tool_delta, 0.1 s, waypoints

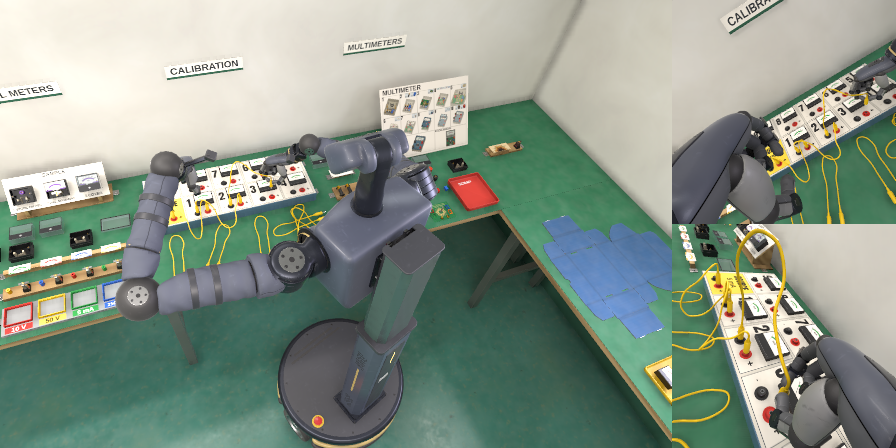R -142 1223 1146, -18 94 -29, -91 -5 41, 2, tips 18 34 107, 18 56 109, 6 45 62, -10 43 56, -22 42 51. L -316 971 884, 20 98 6, 31 0 -95, 13, tips 18 -27 107, 17 -67 108, 6 -43 74, -10 -40 66, -22 -39 60. Base. Camera 1343, 6 78 62, 100 -8 0

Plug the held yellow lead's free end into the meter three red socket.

R494499513500500499499t500509495i503488492m500500501r500500500l501499500 L500500500500500500499t500501500i500500500m500499499r500499499l501500500
